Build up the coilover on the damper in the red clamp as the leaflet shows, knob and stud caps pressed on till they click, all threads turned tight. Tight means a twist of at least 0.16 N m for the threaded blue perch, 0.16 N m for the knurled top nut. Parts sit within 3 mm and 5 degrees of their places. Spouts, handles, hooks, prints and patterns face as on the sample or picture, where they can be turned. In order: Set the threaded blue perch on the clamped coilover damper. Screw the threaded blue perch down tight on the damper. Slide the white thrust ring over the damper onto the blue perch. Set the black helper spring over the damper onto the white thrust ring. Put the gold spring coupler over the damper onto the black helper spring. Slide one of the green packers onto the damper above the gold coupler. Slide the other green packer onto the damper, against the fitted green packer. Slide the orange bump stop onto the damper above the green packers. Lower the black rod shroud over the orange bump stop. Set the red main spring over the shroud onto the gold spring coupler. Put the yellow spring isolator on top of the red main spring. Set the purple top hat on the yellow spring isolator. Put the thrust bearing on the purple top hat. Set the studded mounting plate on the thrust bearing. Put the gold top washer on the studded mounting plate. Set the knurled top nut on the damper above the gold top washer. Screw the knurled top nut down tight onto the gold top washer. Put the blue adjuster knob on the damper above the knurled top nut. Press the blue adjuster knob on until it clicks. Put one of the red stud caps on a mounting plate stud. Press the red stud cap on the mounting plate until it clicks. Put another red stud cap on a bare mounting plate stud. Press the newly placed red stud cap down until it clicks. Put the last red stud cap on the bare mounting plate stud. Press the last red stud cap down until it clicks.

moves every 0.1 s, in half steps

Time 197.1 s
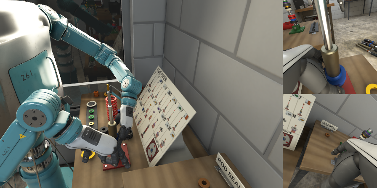C531 R476601332502599514599500484072t515488623i516605624m506544574e399601315 L473630384452585478457500590044t515494624i515413626m506457574e453577478

Li500504500
L500500498t500496500i500504500
Lt500496500i500505500
hold
Lt500498500i500502500
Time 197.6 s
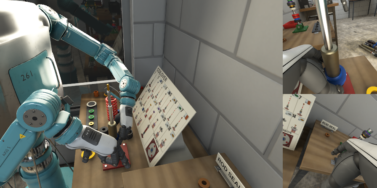C531 R476601332502599514599500484072t515488623i516605624m506544574e399601315 L473630384453585476455500589038t515490624i515418626m506457574e452577479

Lt501487499i501513499m500500498
Lt501476497i502524496m500500497
Lt502471495i503529494m500500497
Lm500500497
L500500500500514500500t503470494i503530493m500500497
L502500498500532500500m500500497
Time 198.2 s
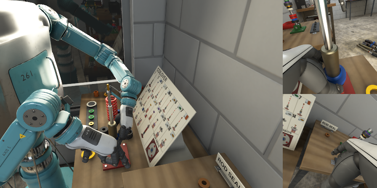C531 R476601332502599514599500484072t515488623i516605624m506544574e399601315 L473630384451585480461500592034t516487625i516420626m506457569e453577478

L502500496500552500500m500500497
L501500494500568500500
L501500492500576500500t501470494m500500497
L499500492500578498500t501475495i502526495
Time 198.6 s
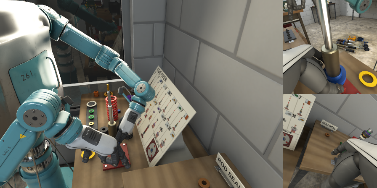C531 R476601332502599513599500484072t515488623i516605624m506544574e399601315 L473630383447585505509500600034t516487625i515420625m506456566e458574460

L497500494500566498500t500489499i501511499m500500499
L498500496502552500500t500501500i500499500m500500502
L500500498502532500500
L500500500t500501500i500499500e503484475
